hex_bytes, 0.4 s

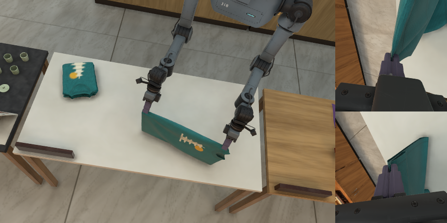R 44 1289 709, -21 87 -45, 35 50 79, 4. L 444 1289 527, -21 87 -45, 35 50 79, 4. Base. Camera 1555, 11 87 48, 99 -12 0

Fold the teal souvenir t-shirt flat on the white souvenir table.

7F975B9AC81E8077FBFFF7FB75A9A682F800809FD3800800800
